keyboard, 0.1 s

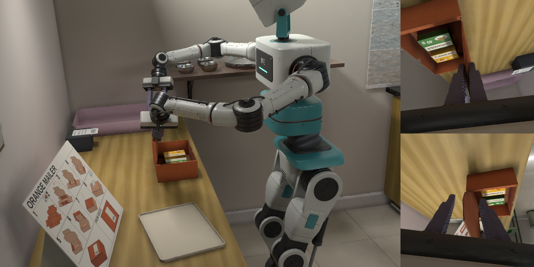R -223 581 1870, -8 79 -61, 98 -5 -20, 50. L -193 586 1590, -17 70 69, -98 -10 -14, 8. Base. Camera 1554, -2 34 94, 100 5 0

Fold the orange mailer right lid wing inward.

R> a9 r2 s1 k1 q2 j3 L> x3
